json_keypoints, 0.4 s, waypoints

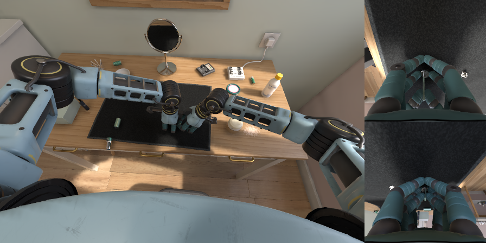R 430 32 36, 0 49 -87, -100 0 0, 0, tips 19 -7 131, 19 6 130, -19 8 131, -19 -8 131. L 432 93 20, 0 7 -100, 100 0 0, 0, tips 19 4 132, 19 -8 133, -19 -16 131, -19 16 131. Base. Head 6 60. Camera 120 6 618, 49 5 -87, 10 -100 0
{"right": {"points": [430.1, -27.4, 140.3, 440.1, 31.6, 35.9, 420.1, 31.7, 35.9], "thumb": [18.6, -7.3, 130.5], "index": [18.6, 5.8, 130.2], "middle": [-18.6, 7.7, 130.7], "ring": [-18.6, -7.8, 130.8]}, "left": {"points": [432.8, 84.2, 139.7, 442.5, 92.6, 19.9, 422.5, 92.6, 20.0], "thumb": [18.6, 3.5, 132.3], "index": [18.6, -7.9, 132.7], "middle": [-18.6, -16.1, 131.1], "ring": [-18.6, 15.8, 131.1]}, "base": [0.0, 0.0, 0.000], "head": [0.098, 1.051]}

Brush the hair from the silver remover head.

{"right": {"points": [430.6, -23.8, 140.2, 440.5, 35.2, 35.7, 420.5, 35.3, 35.8], "thumb": [18.6, -5.3, 129.8], "index": [18.6, 2.6, 128.8], "middle": [-18.6, 3.1, 129.4], "ring": [-18.6, -3.1, 129.4]}, "left": {"points": [432.8, 84.4, 139.2, 442.4, 92.9, 19.5, 422.4, 92.8, 19.5], "thumb": [18.6, -4.0, 128.9], "index": [18.6, 2.6, 128.2], "middle": [-18.6, -9.7, 129.1], "ring": [-18.6, 8.8, 128.8]}}
